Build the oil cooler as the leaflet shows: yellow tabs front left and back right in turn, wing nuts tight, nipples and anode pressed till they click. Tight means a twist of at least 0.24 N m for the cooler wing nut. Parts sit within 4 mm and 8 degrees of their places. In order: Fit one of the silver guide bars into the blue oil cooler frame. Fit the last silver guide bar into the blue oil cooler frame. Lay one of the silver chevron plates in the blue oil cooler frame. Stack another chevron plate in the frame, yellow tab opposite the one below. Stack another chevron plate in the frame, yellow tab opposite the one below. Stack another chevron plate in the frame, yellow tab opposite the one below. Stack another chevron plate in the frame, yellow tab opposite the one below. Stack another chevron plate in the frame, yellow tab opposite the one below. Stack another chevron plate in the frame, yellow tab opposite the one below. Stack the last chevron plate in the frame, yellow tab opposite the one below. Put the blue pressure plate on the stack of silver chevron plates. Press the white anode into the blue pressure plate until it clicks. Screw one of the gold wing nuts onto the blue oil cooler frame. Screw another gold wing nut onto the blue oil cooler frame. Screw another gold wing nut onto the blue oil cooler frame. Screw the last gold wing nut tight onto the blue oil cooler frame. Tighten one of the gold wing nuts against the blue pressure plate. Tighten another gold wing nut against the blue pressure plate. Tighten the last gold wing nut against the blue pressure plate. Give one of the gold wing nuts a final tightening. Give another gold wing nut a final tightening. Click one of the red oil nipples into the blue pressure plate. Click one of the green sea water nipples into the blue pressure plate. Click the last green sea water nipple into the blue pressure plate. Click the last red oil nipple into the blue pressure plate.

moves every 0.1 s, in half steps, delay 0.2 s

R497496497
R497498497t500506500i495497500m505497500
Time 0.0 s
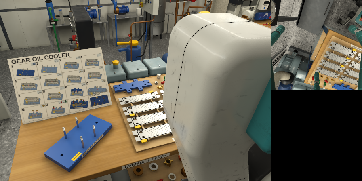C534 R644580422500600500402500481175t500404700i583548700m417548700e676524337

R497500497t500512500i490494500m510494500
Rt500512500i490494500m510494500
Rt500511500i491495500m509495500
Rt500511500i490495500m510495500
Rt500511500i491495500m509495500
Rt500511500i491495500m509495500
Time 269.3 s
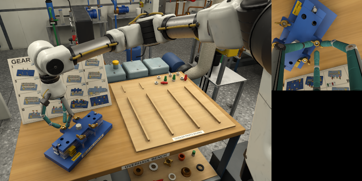C534 R430633390500600500417500556023t500483699i515510700m485509699e515551424

R509496489500638500500
R506496489500638500500t500498501
R506498489500638500500
R504498489500636500500i499499499
R502498490502608499500e500512494
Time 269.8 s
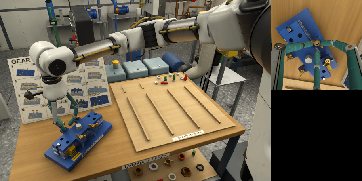C534 R432633389500600500510500600023t500482700i516509700m485509699e516554424

R502498493502562499500
hold
Ri498499499
hold
Ri497500499
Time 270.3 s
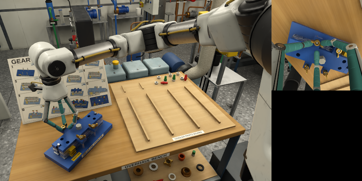C534 R432633388501600500563500577024t500482700i517509700m485509699e516557423

R502488499500486500500
R501474502500464500500
R500468500501430502500
R500474500501398502500t500501499
R500484497500376500500i501500500
R499492498500366500500i501500501e494478505
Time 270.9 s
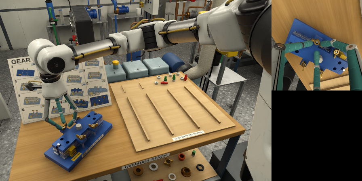C534 R432630388500600500547500588023t500481700i514509699m485509699e516555424

R497496497500364500500
R496496498500364500500
R497498497500364500500
R497498497500362500500
R499498496500362500500e494484502
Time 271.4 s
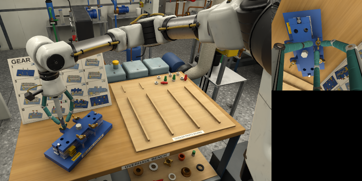C534 R431628388500600500460500592023t500482699i515509700m485509699e515551425

R497496497500362500500
R499496498500364500500
R499498498500364500500
R497496497500364500500e496486501
R497496497500364500500
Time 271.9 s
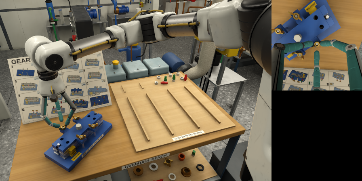C534 R430628388500600500400500499023t500482699i515509700m485509699e514548425

R497498497500364500500
R497498497500362500500
R499498498501362502500e494488500
R497496497501362502500
R497496497501364502500
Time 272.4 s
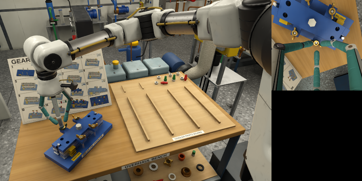C534 R429628388500600500443500418023t500482699i515509700m485509699e513546425

R499498496500364500500
R499498498500364500500e494488500
R499496498500364500500
R497496497500364500500
R499496496500364500500
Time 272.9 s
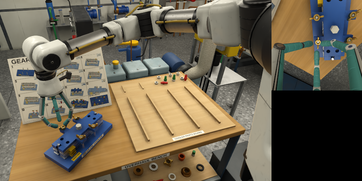C534 R428628388500600500544500410023t500482699i515509700m485509699e512543425

R497500497500380500500
R499502498501406502500e497492500
R500512497501442502500
R503522497
R503524500500520500500
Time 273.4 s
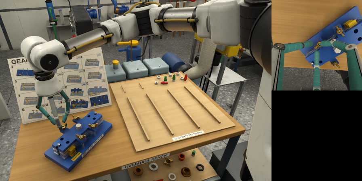C534 R427629388501600500600499495023t500482699i515509700m485509699e511541424

R504516505500572500500
R504504507500612500500
R507498508500632500500e510508505
R508498506500636500500i500502500e510506505
R508498503500636500500
